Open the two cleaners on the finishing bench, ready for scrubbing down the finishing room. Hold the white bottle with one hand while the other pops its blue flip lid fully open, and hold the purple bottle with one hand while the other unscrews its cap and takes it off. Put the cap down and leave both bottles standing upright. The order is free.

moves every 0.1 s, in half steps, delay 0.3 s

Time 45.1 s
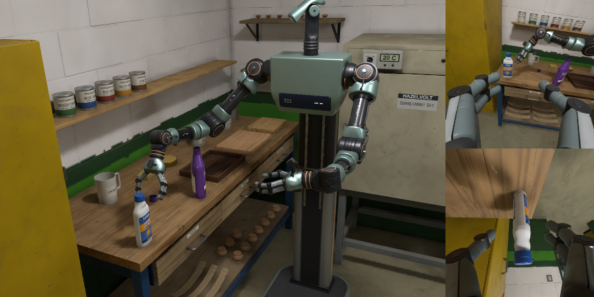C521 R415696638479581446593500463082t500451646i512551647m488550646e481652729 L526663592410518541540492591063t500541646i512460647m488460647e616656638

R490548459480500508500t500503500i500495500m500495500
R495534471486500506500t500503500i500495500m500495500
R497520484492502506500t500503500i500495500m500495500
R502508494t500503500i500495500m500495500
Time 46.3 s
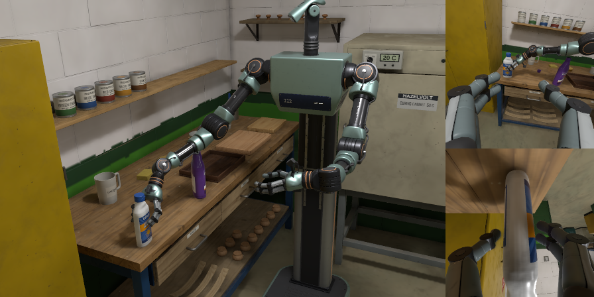C521 R410715622472564429593500463057t500460646i512535647m488534646e484649712 L526664592410518541540492591063t500541646i512460647m488460647e616656638

Rt500505500i500494500m500495500
Rt500505500i500494500m500501500
Rt500506500i500498500m500501500
Rt500512497i500491498m500490498
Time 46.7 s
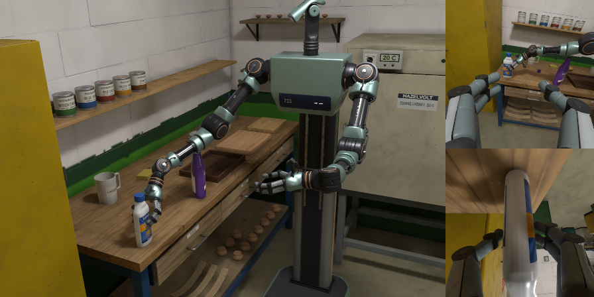C521 R410715622472564429593500463046t500466646i512530647m488529647e484649712 L526664592410518541540492591063t500541646i512460647m488460647e616656638

Rt500524491i500480493m500480494
R503496503t500533485i500471489m500472490
R504496506
Rt500533486i500471489m500472490
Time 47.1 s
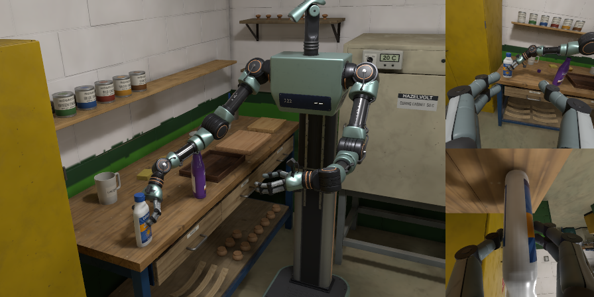C521 R410715622472564429593500463042t500470646i512528647m488529647e484649712 L526664592410518541540492591063t500541646i512460647m488460647e616656638

hold
hold
hold
R506476502500498500500
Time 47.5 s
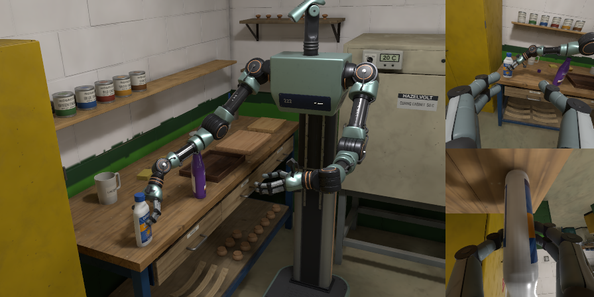C521 R410715622472564429593500463039t500471645i512527647m488527646e484650713 L526664592410518541540492591063t500541646i512460647m488460647e616656638

R509456499500494500500
R525438487502482501500
R547434479506468502500
R565442473508460502500
